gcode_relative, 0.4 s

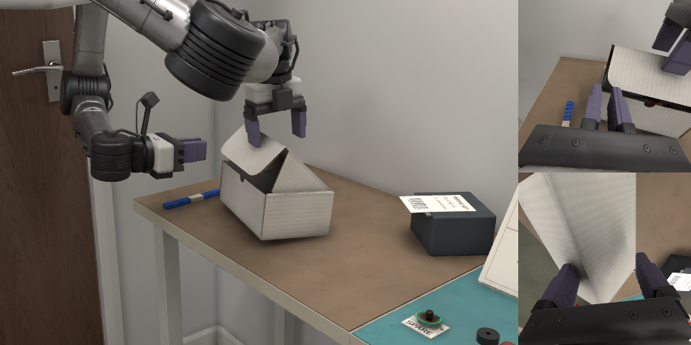R 410 46 177, 7 5 -100, 86 50 9, 81. L 254 70 136, 78 62 -8, 62 -78 -1, 13. Base. Camera 497 -1054 480, -10 94 -32, 99 11 0

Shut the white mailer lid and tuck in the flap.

T1 G91 G1 X-9.0 Y-5.6 Z19.1 A-0.1 B0.2 C-0.1 S80.3
